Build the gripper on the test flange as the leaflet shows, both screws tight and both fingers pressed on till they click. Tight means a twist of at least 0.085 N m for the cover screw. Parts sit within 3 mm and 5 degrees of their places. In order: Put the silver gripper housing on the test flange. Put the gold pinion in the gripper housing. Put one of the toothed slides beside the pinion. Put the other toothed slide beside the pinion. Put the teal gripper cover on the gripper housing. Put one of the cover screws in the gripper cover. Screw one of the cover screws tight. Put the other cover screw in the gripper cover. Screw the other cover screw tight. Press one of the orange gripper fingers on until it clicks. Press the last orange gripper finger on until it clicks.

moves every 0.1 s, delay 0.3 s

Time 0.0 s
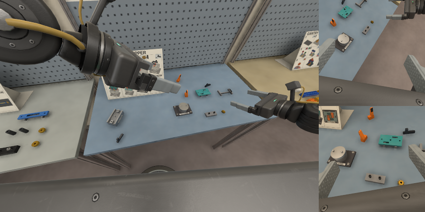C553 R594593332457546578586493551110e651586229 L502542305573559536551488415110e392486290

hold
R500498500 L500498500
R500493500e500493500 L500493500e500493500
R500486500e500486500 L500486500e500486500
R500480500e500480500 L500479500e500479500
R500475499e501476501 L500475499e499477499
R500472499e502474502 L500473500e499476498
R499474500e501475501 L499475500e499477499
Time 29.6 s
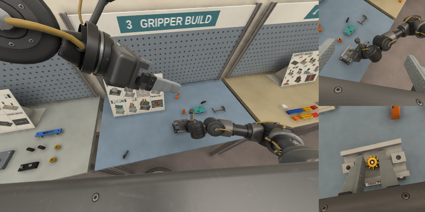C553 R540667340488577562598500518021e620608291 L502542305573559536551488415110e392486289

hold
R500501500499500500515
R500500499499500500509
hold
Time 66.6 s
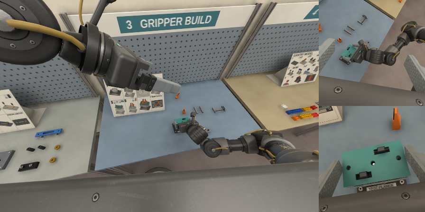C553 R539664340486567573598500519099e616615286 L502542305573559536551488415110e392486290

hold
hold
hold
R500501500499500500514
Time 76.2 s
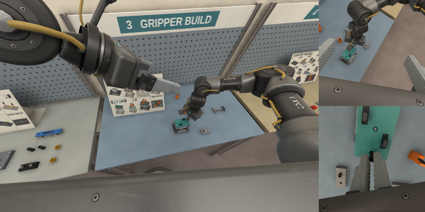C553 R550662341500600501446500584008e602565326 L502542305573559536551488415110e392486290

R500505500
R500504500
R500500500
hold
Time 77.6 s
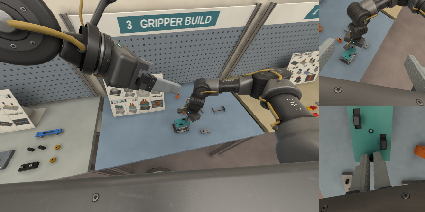C553 R550665340500600500470500596007e602569326 L502542305573559536551488415110e392486290

R500500501500557500500
R500500501500558500500e500500500
R500500501501558500500e499497501
R500500501501557500500
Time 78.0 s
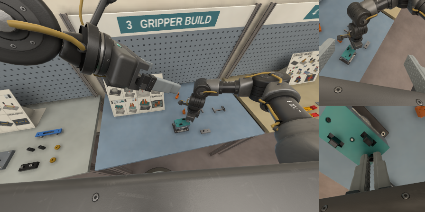C553 R550665340500600500546500589007e602571325 L502542305573559536551488415110e392486290

R500500501501557500500
R500500501500557500500e499499501
R500500501500557500500
R501500501501558500500e500500500
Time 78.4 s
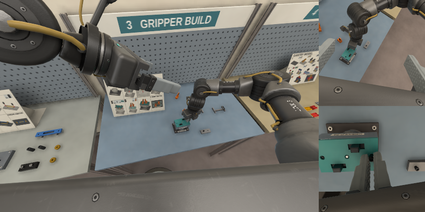C553 R550665340500600501595500530007e602570325 L502542305573559536551488415110e392486290

R501500501501558500500e499497501
R501500501500558500500
R501500501500557500500e500500500
R501500501500557500500e500500500
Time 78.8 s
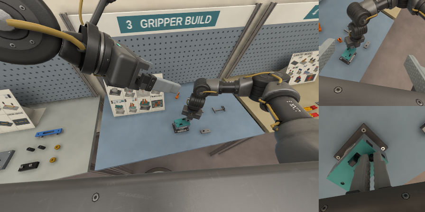C553 R550665340500600500589500454007e603571325 L502542305573559536551488415110e392486290

R501500501501557500500e499497501
R501500501501557500500
R501500501500557500500e500500500
R501500501500557500500e499497501
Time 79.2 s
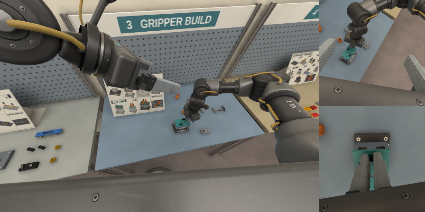C553 R550665340500600500530500405007e602571325 L502542305573559536551488415110e392486290

R501500501500558500500
R501501500501557500500e501502499
R501501500501557500500e500497501
R501501500500557500500
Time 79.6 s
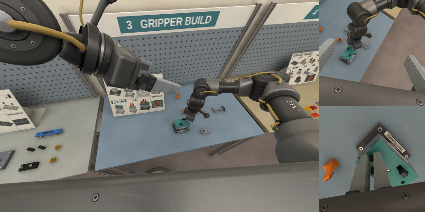C553 R550665340500600500454500411007e602570325 L502542305573559536551488415110e392486290

R501501500500557500500
R501501500500554500500
R500501500500536500500
R500500500500516500500
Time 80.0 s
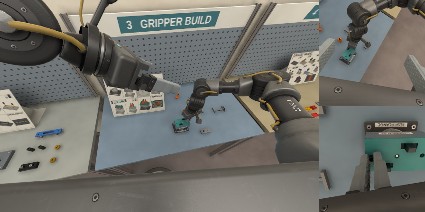C553 R550665340500600500405500469007e602570325 L502542305573559536551488415110e392486290

hold
hold
hold
R500500500500499500514
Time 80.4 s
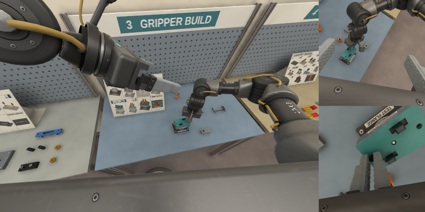C553 R550665340500600500402500520007e603573324 L502542305573559536551488415110e392486290

R500500500500499500507
hold
hold
R500500500500488500500e499494502
R500500500500466500500
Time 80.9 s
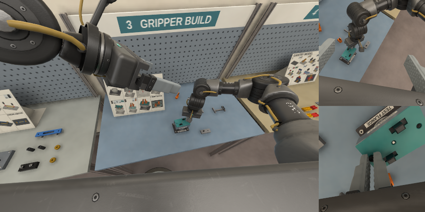C553 R550665340500600500402500520012e603573324 L502542305573559536551488415110e392486290

R500500500500448500500
R500500500500441500500
R500500500500440500500e496490504
R500500500500440500500
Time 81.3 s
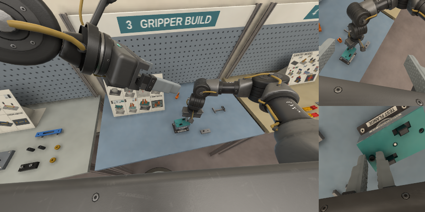C553 R550665340500600500400500501014e602571325 L502542305573559536551488415110e392486290

R500500500500440500500
R500500500500440500500
R500499500500440499500e495489504
R500499500500440499500
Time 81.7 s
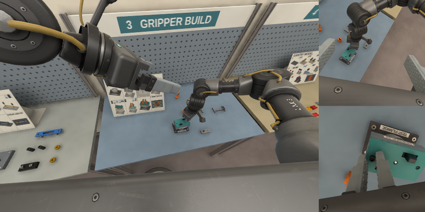C553 R550665340500600500431500428014e601568326 L502542305573559536551488415110e392486290

R500500499500440499500
R500500500500440500500e494489504
R500500500500440500500
R500499500500441500500
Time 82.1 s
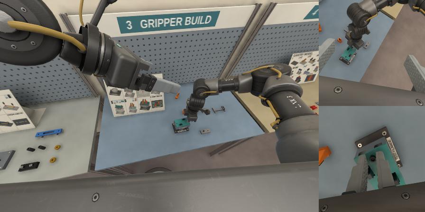C553 R550665341501600501506501400014e600565327 L502542305573559536551488415110e392486290

R500500499499440500500
R499499500500441500500e492488504
R500500500500440500500e494491503
R500500500500440500500e498497501
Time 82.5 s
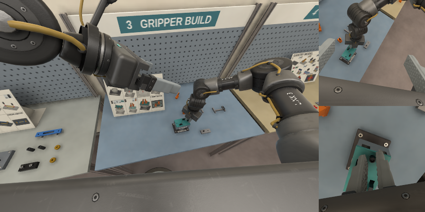C553 R550665340500600501577500437014e598560329 L502542305573559536551488415110e392486290

R500500500500440500500
R500500500500440500500e502503499
R500500499500440500500
R500500499500441499500e499503500
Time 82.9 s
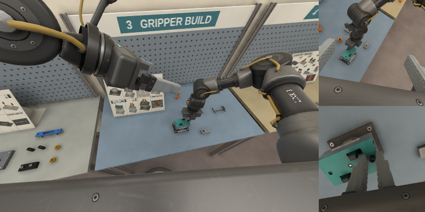C553 R550665340500600500599500513014e596557330 L502542305573559536551488415110e392486290

R499499500500439500500e500499500
R499500500500440500500
R500500500500441500500e502502499
R500500500500440500500
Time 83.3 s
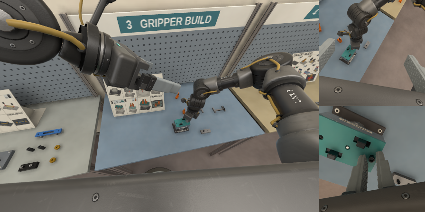C553 R550665340500600501558499581014e596557330 L502542305573559536551488415110e392486290

R501500499500439500500
R500499500500440500500
R500500499500452499500
R499500501500474499500
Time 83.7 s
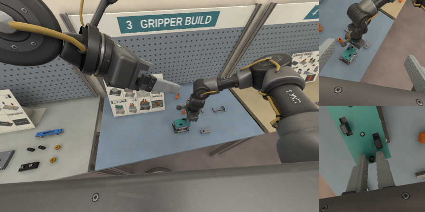C553 R550665340500600500480500598014e597558329 L502542305573559536551488415110e392486290

hold
hold
R501500499
R501500499500500500485
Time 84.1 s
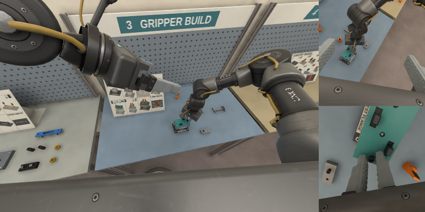C553 R549665340500600500425500567014e594555331 L502542305573559536551488415110e392486290

hold
hold
hold
hold
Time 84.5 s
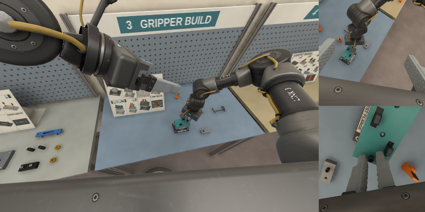C553 R549665340500600500425500566014e594555331 L502542305573559536551488415110e392486290

hold
R499500500500504501500
R499500500500523501500
R499500500500544500500
R499500500500556500500
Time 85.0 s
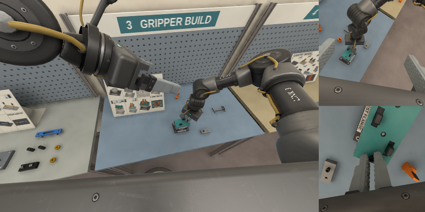C553 R550665340501600500425500566009e594555331 L502542305573559536551488415110e392486290

R499500501500559501500
R499500501501559501500e506508497
R499500501501559500500
R499500501501559500500
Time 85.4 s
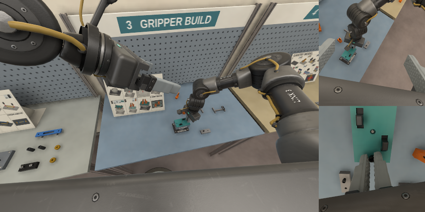C553 R550665340501600500465500594009e596558330 L502542305573559536551488415110e392486290

R499499501501560500500
R499499501501559501500
R499500501501559501500
R500500501501559501500
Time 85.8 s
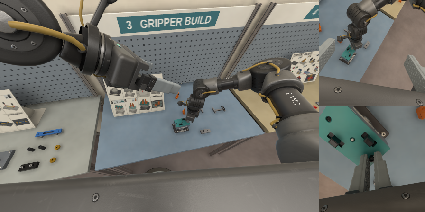C553 R550665340501600500544500590009e598562329 L502542305573559536551488415110e392486290

R500500501500559500500e502507498
R499499501500559500500
R499499501500560500500
R499499501501560500500
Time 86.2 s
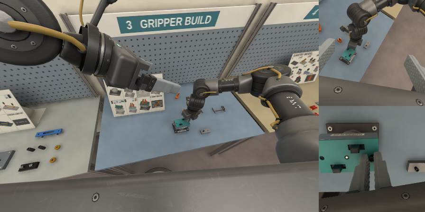C553 R550665340500600501595500531009e601566327 L502542305573559536551488415110e392486290

R500500500501560500500
R500500500501559500500e502505498
R500499500501559500500e500496501
R499499501500559500500
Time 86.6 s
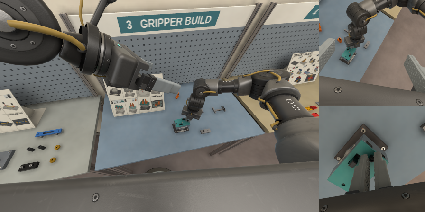C553 R550665340501600500588499452009e601570326 L502542305573559536551488415110e392486290

R499499500500559500500e500500500
R499499500501559501500e499497501
R500499500501559501500
R499499500500560501500
